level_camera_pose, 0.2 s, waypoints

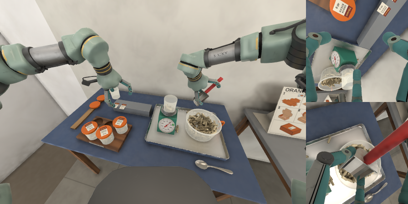R 274 324 469, 57 76 31, 47 1 -88, 89, tips 0 -11 147, 68 41 144, -54 42 145. L -171 301 404, 6 96 26, -71 -14 69, 97, tips 0 56 147, 49 -28 147, -49 -28 147. Base. Head 0 40. Camera 1369, 0 65 76, 100 0 0
R569581367557576531547501412089t500500500i500500500m500500500 L457575351506596526429486569097t500500500i500500500m500500500 B500500500 E500500

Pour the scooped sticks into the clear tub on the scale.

R585590363559575529543501410074t500522486i498490502m505479502 Lt500501500i501500500
